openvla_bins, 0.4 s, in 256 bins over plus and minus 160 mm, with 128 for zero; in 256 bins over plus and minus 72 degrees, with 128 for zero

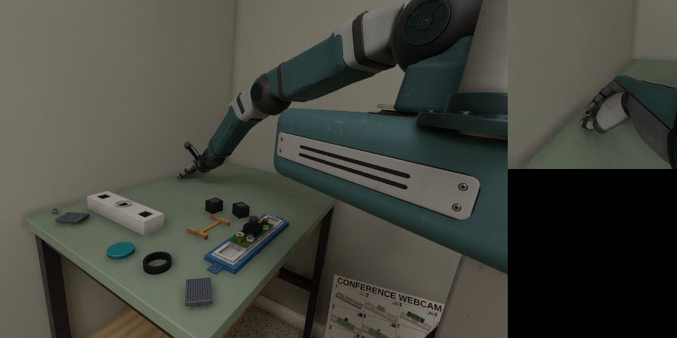R -291 22 1045, -81 51 29, 19 -24 95, 12, tips 15 28 125, 15 66 125, 6 43 74. Base. Camera 1133, 8 -96 -26

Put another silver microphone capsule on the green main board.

128 128 128 128 128 128 13 128 133 128 128 125 128 128 128 128 128 128 128
